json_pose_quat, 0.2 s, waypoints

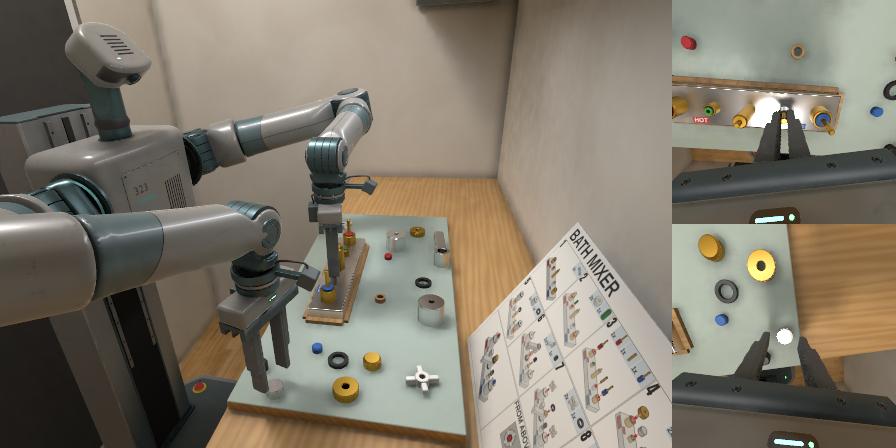R 464 -249 68, 0 0 -100, -26 -97 0, 47. L 492 48 87, 0 0 -100, 26 -97 0, 11. Base. Camera 713 -698 556, -25 87 -42, 97 25 -5
{"right": {"position": [0.464, -0.249, 0.068], "rotation": [0.001, -0.992, 0.130, 0.001], "gripper": 0.047}, "left": {"position": [0.492, 0.048, 0.087], "rotation": [0.001, 0.992, 0.129, -0.001], "gripper": 0.011}, "base": [0.000, 0.000, 0.000]}

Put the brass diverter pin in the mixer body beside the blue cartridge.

{"right": {"position": [0.465, -0.250, 0.057]}, "left": {"position": [0.492, 0.048, 0.088], "gripper": 0.026}}
